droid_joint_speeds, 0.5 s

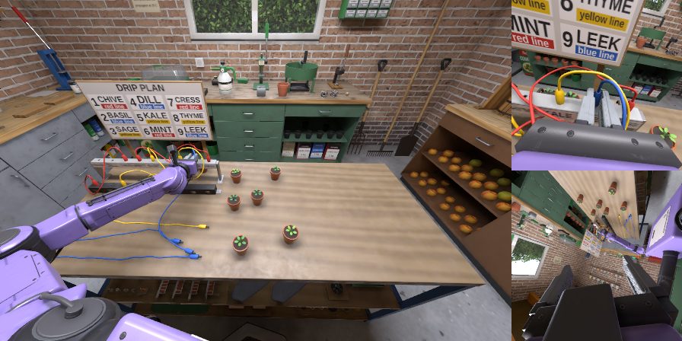R joints 152 83 94 89 98 131 -97, 310 -367 561, 37 78 -51, -89 14 -44, 94. L joints 45 79 123 108 -11 47 74, 640 447 145, 94 23 -26, 24 -97 0, 14. Torso joints 707. Base. Head 15 42. Camera 130 21 609, 72 19 -67, 26 -97 0

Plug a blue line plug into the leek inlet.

[0.00, 0.00, 0.00, 0.00, 0.00, 0.00, 0.00, 0.00, -0.01, -0.01, -0.01, -0.01, -0.03, -0.01, 0.03, 1.00, 0.000, 0.000, 0.000, 0.000, 0.00, 0.00]
